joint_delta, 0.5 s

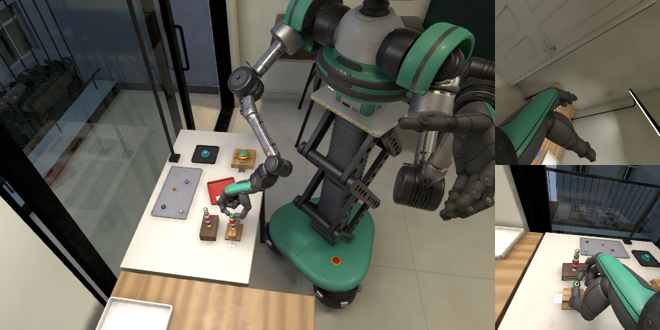R joints 58 11 -86 81 13 -95 147, 530 2 88, 43 20 -88, 42 -91 0, 3, tips 18 33 107, 18 58 109, 6 43 69, -10 41 61, -21 40 55. L joints 44 23 24 129 15 -94 105, 477 416 612, 95 -30 6, -30 -90 31, 96, tips 15 12 123, 21 -106 124, 4 -106 125, -13 -107 122, -28 -104 102. Torso joints 348. Camera 821 504 912, -41 -56 -72, -78 62 -4

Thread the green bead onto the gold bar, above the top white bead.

R499499500498499501500507t500495500i499507500m500500501r500499501l500500501
